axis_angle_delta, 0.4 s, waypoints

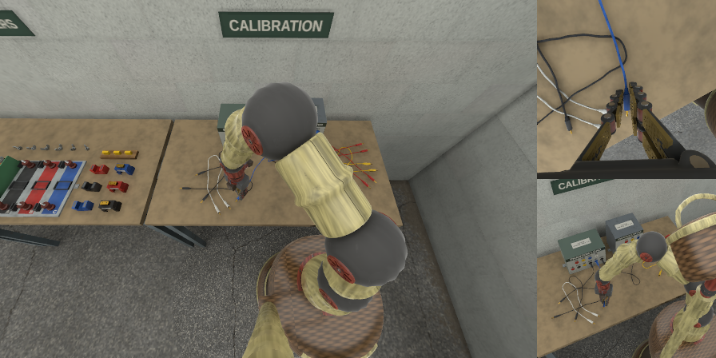R 428 276 68, 0 1 -100, -63 -77 -1, 10. Base. Camera 40 190 925, 47 -5 -88, -10 -100 0

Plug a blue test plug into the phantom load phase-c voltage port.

position: 5.4 -1.2 4.6; rotation: -0.01 0.01 -1.00 39.4; gripper: 0.0
base: 0.0 0.0 0.0
